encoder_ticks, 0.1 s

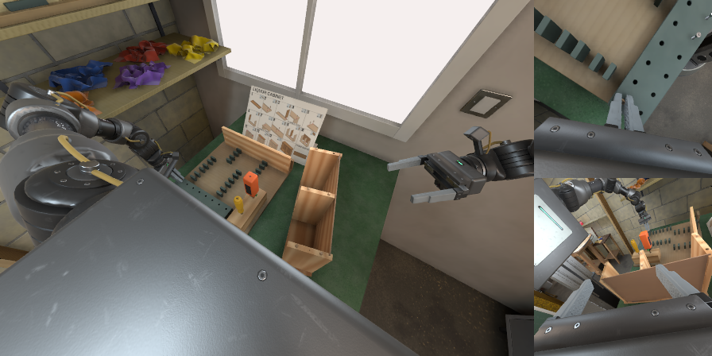R joints 86 31 -86 75 -71 64 38, 502 -105 396, -54 77 -34, 84 47 -27, 110. L joints 58 85 -114 77 -27 25 23, 276 652 61, 12 -28 -95, -92 -40 0, 6. Torso joints 878. Base. Head 34 55. Camera 110 40 763, 47 32 -82, 56 -83 0
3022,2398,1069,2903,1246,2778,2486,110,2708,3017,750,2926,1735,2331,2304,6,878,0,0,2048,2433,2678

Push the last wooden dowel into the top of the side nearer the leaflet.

3022,2398,1069,2903,1246,2778,2486,110,2713,3022,753,2931,1726,2329,2301,0,878,0,0,2048,2433,2678
